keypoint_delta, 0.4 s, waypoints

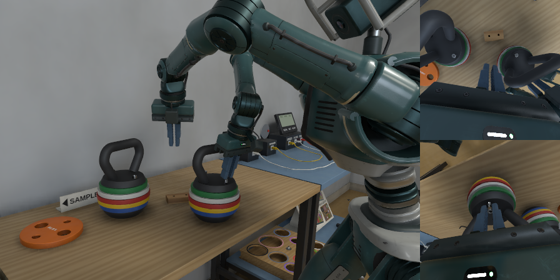R 57 264 838, -19 96 21, -75 0 -67, 12. L -97 181 863, 0 95 30, 100 0 0, 7. Base. Camera 412, 1 20 98, 100 -3 0

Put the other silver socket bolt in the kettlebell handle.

R500506500490501492508501507 L500500500504501501495501501
